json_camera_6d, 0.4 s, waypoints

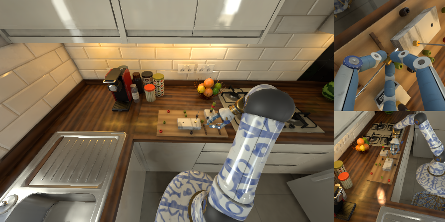R 274 81 705, -60 54 59, -38 -84 38, 11, tips 0 -14 147, 9 5 146, -13 8 147. Base. Camera 1547, 0 -69 -72
{"arm": {"position": [0.274, 0.081, 0.705], "rotation": [-0.703, -0.005, -0.711, -0.381, -0.841, 0.383], "gripper": 0.011, "thumb": [0.000, -0.014, 0.147], "index": [0.009, 0.005, 0.146], "middle": [-0.013, 0.008, 0.147]}, "base": [0.000, 0.000, 0.000]}

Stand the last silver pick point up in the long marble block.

{"arm": {"position": [0.219, 0.100, 0.668], "rotation": [-0.862, 0.236, -0.448, -0.471, -0.698, 0.540], "gripper": 0.000, "thumb": [0.000, -0.008, 0.144], "index": [0.004, 0.003, 0.144], "middle": [-0.005, 0.003, 0.143]}, "base": [0.000, 0.000, 0.000]}
